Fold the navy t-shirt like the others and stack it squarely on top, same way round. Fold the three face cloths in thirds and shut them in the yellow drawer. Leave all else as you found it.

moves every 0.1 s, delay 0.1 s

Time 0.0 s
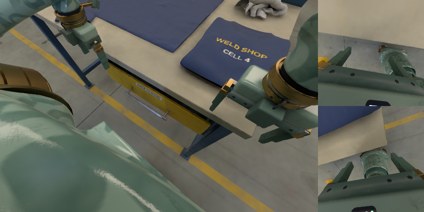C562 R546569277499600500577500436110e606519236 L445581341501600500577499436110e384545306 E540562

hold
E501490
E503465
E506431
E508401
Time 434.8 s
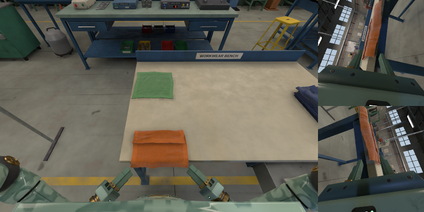C552 R534650283432505574500400507049e612589259 L471648283565505576500600493049e395590265 E500552

R496500503 L503499505e500500501
R496499504 L503499505e500499501
R497499504 L503500504500501500500e500499500
R497499503499500500500 L503500504
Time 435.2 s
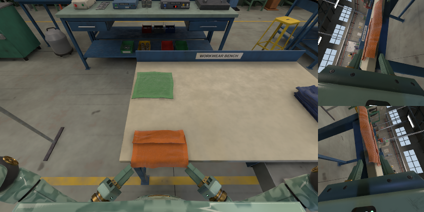C552 R532650284432505574500400507049e611590260 L472648285565505576500600493049e395589265 E500552

R496500503 L503500505
R496500503 L503499505
R496500503 L503499505e499500499
R496499503 L502500505e498501498
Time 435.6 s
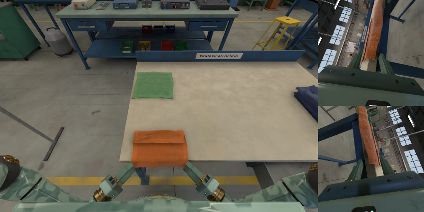C552 R531650286432506573500400508049e610590261 L473648287566505575500600493049e396589266 E500552

R497499503 L502500504e499501499
R497500502500499500500 L503499504
R498500501 L502499502
hold
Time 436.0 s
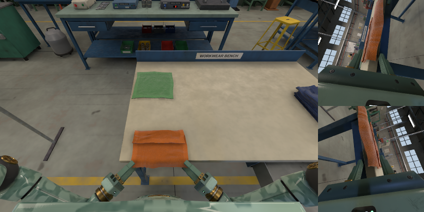C552 R529650287432506573500400508049e610590262 L474648289566505575500600493049e395589266 E500552

hold
R500498500500500500487 L500499499500500500487
R501497500500501500475 L500498499500500500475e497500495
R501497500 L500497499e495500493
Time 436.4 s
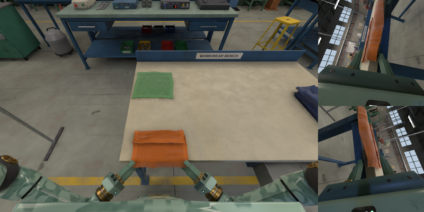C552 R529649287432506573500400508024e610590262 L474647289566505575500600493024e395589265 E500552

R500498499501500500488 L500497499500500500489e496500494
R500498499 Le496500495
R500498500500500500494 L500498500500500500488
R500498500500500500494 L500498499e497500495
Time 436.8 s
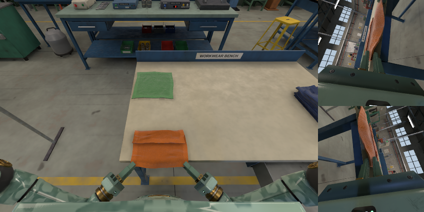C552 R529648287432505573500400507004e610589262 L474646289566505575500600493003e393589263 E500552

R500498499 L500498499e497500494
hold
hold
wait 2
R500491502494500500500e511491498 L500491502494499500500e490491499
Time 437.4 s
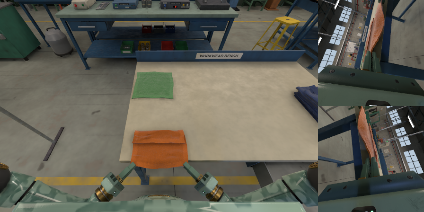C552 R529648287432505573500400507004e610589262 L474646288566505575500600493003e392589261 E500552

R500482504488500500500e521481497 L500482504488499500500e480482498
R500477504487499500500 L500477505486500500500e479477500
R500478504487499500500 L499479505486501500500
R499484507485500500500e516479501 L499484507486500500500
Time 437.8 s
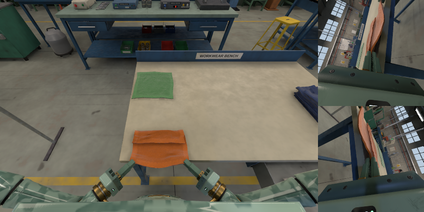C552 R529642289432515572499402521004e617582262 L474640290565516574500598479003e386583261 E500552

R499490510484500500500e514482498 L500490510485500499500
R499491511484499500500 L500492511484500499500
R500491510484499500500 L499492511484500500500
R500492510484500500500 L499492511484500501500
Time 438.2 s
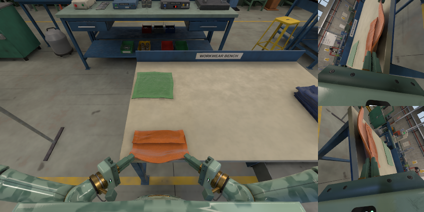C552 R529636293432534565499411546004e624571263 L474634294566534567501589455003e380572264 E500552

R500492510484500500500 L500493511484500500500
R499492510484499500500 L500493510483500500500e494482504
R499493510484499500500 L500493510483500500500
R499495510484500500500 L499496511484500500500
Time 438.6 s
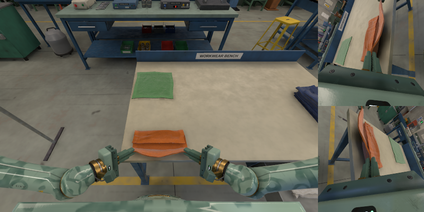C552 R529633298432549555499425566004e626563267 L474631299566549557501575434003e377564267 E500552

R500499512484500499500 L499499512484500500500
R500500513484500499500 L499501513483500500500
R500500512483500499500 L499501513483500501500
R500500512483499500500 L499500512483500501500
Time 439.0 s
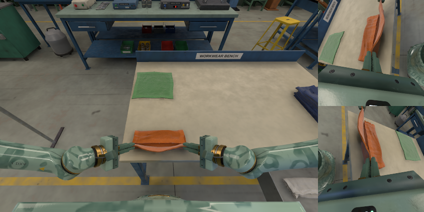C552 R529632303433561542499443582004e624555275 L474630304566561543502557418003e379555274 E500552

R499500512483499500500 L499500512483500501500
R500500512483500499500 L499501512483500500500
R500500512483500499500 L498501512483500500500
R500500512484500499500 L498500512484500501500
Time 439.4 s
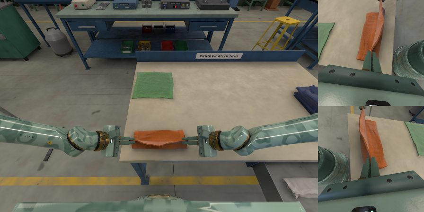C552 R529632309432569525499466594004e618544285 L474630309567569527502534406003e384544284 E500552

R500500512484500499500 L498499512484500501500
R501502510485500499500 L499501510485500501500
R500503508487500500500 L500502508487500500500e520488516
R500504507488500499500e484495512 L500504507488500500500e512498509
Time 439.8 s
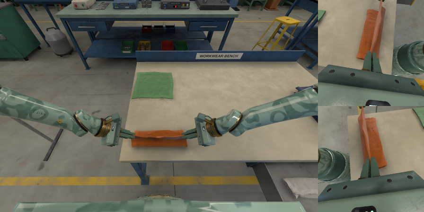C552 R529632313433573510499486599004e610536293 L474630314567574512502514401003e392535292 E500552

R500505507486500499500 L498506506485500501500e511502508
R500506507484499499500 L498507507484500501500e513504509
R500506509484499500500e482505511 L499507508484500500500
R500505510484500500500e484509509 L500505509484499500500
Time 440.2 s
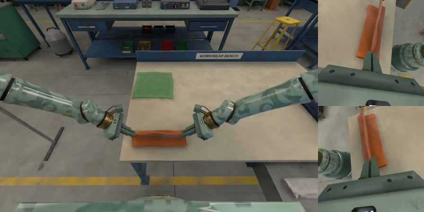C552 R529635317433574492498510600004e601536299 L474633317567574494501490400003e400536297 E500552

R500505508484500499500e485512508 L500504508484499500500e514512508
R500506508484500499500e485516507 L500506507484500500500e512518506
R500507508483500500500e484521506 L499508507483500500500e514523505
R500509507483500500500e483525505 L499509506482500500500e516525505
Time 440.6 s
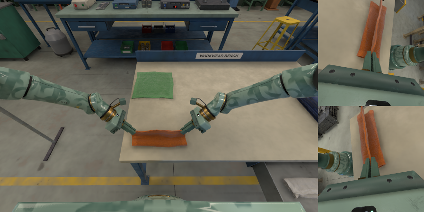C552 R529637321434570474499534594004e594543302 L474635321567570476502466406003e406543300 E500552

R500509507483500500500e481528504 L500509506483500500500e518527505
R501507505486500500500e483526502 L501507505486500500500e517524503
R500503503493500500500 L500503502492500500500
hold
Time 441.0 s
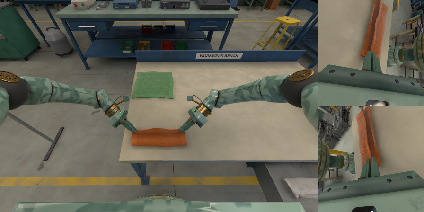C552 R529641324434563459499554584004e587552303 L474639324568562461501446416003e412553301 E500552

hold
hold
hold
R501499500499500500506 L500499501500500500510
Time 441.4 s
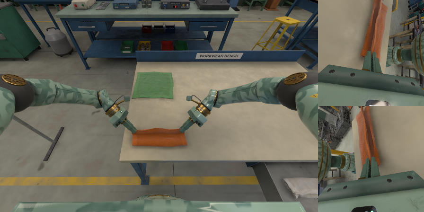C552 R528641324434562459499554584004e587553303 L474639324568562460501445416003e412553302 E500552

R501499501499500500515e503503499 L499499501500500500515e498502498
R501499501e504503498 L499499501e496503497
R502498502e505502498 L498499502500500501503e497503497
R505496505502500500500e506501497 L495497506502500500500e494502497
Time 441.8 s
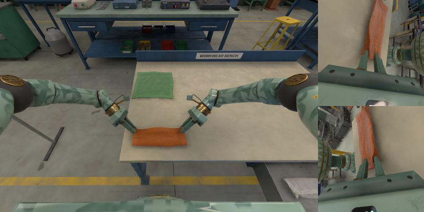C552 R529641324434562458499555584019e588553302 L473639324568562460501445416021e411554301 E500552

R510496509503500500505e508502496 L490495509503500500503e492502496
R512495511503500500500e508502496 L488494511503500500500e492501495
R511494511505500500505e510502495 L489494511505500500504e490501495
R507493507510500502500e521498491 L492493507510499499500
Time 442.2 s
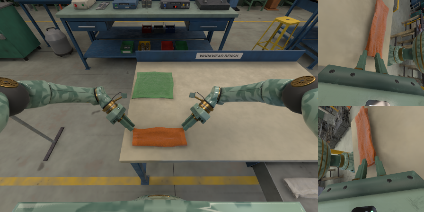C552 R533639328434564461499551586029e592554301 L469637329567564463502449414028e407554299 E500552

R504491503515501503504e530493487 L496492501515499497504
R502489501518502504500 L499490499518499496500
R502488501519502505503 L499489500519499496504
R502489501519501504500 L498489500518499496500
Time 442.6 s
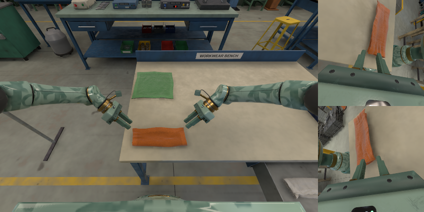C552 R535636330431568475498534594033e602552296 L467634330570568477501467406032e399551295 E500552

R502490501518501504503 L498489500518499496503
R501493498518501503500 L499493498518500498500
R500496495518500501503 L501496495518500499503
R500497494518500500500 L502497493519500499500
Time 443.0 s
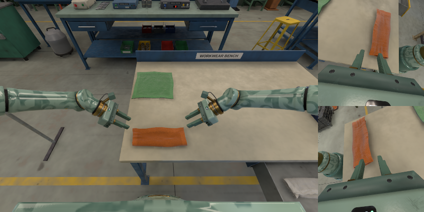C552 R536632330427568497499503600042e614549288 L466630330573569499502497400042e387548286 E500552

R499497494518500501500 L501498493518500500500
R499497494519500501500 L501497493518500500500
R499498495517502500503 L502497494517499500503
R498499495507507498500 L503498495507494502500
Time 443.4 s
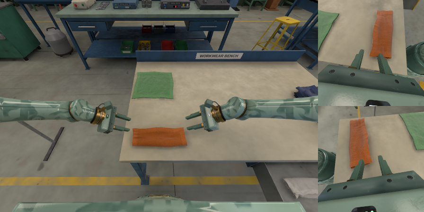C552 R535631328427567513498478598042e619549283 L467629327573567516502522402042e383548282 E500552

R496500496496512497500 L503499497497488503500
R497501497492514496500 L503500498492486503500
R498502497491515496500 L502501499492485504500e522472522
R498501497491515496500e478474520 L502500499492484505500e518480516
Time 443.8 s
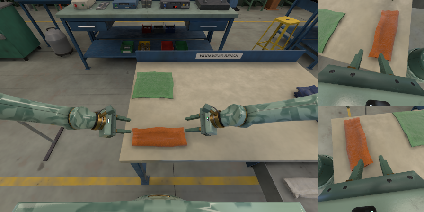C552 R534631326433570526514478597045e613538290 L469629325566570528518521404045e389536290 E500552

R498501497492515496503e484484513 L502501497492485505500
R498501497492515495500e486491510 L502502496491485504500
R498502496491515495500e488491509 L503501497491485504503
R497502496491515495500e487493509 L503501497492485504500
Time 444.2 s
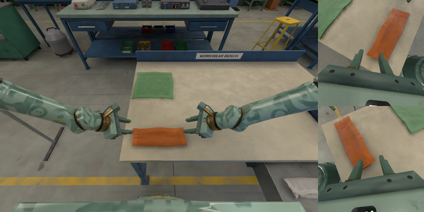C552 R533631325445577531535488593048e607532295 L470630324554578532538511408046e396531295 E500552

R497501496491515496500 L503501496492485504500
R497500495491515496500 L503500496492485504500e513495508
R498501495491515496500 L503500496492485504500e512497507
R498501496492515495500e485495508 L503500496492485504500e511499506
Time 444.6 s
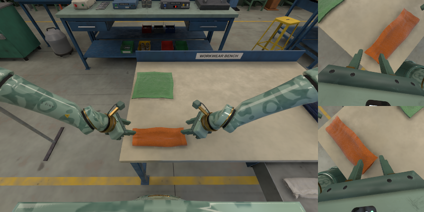C552 R532632323457584531555498583048e600529299 L471630323542585533557503418048e401529298 E500552

R497501496492515495500e488499506 L503501496492485504500e510501506
R497502495492514496500e489501506 L504502496492485504500e510503506
R497503497492514496500e489502506 L504503497492485504500e511504506
R497504498492515496500e489503506 L503504498492485504500e509505505
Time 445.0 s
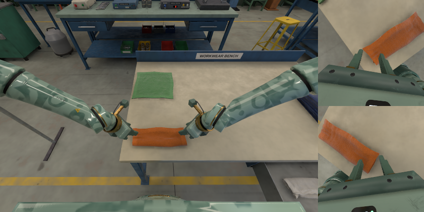C552 R531633322469591529572503569048e596529301 L473631321530591530574498433048e406530301 E500552

R497503497492515496500e489505505 L503504498492485504500e509507505
R497503497491515496500e491506505 L504504497492485504500e510507505
R497504497491515496500e491507504 L504503497492485504500e509508505
R497504497492515496500e491509504 L503503498492485503500e507509503
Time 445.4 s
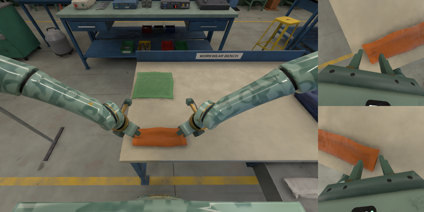C552 R529634321480595523586506550048e591531303 L474633320518595524588495452048e410533303 E500552

R496503497492515496500e492510504 L504504497492485503500e508511503
R496503497492514496500e493511503 L504503497492485504500e508512503
R497503497492514496500e493512503 L504503497492485504500e508511503
R497503497492515496500e493512502 L504503497492485504500e511506504
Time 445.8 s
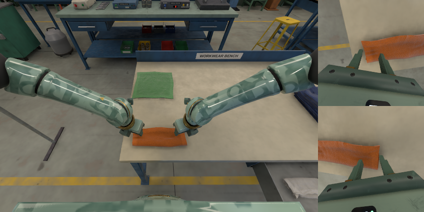C552 R528636320491599514596505529048e588536305 L476634319509599514597495474048e413538304 E500552

R496503496492515496500e493513502 L504503497492485504500
R496503496492515496500 L504503497492485504500
R497503497492513496500 L504503496493486503500
R497501498495508497500 L502501498496492502500
